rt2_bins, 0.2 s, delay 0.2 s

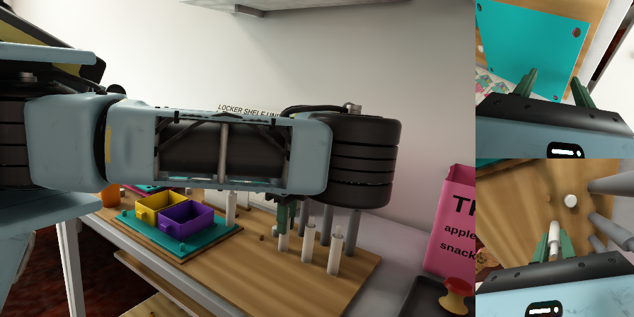R 514 -320 71, 1 -1 -100, 100 -2 1, 21. L 562 343 85, 0 -35 -94, 3 94 -35, 66. Base. Camera -61 -621 417, 76 58 -29, 62 -78 5

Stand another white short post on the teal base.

0 128 128 144 128 128 128 227 128 128 128 128 128 128 102 128 128 128
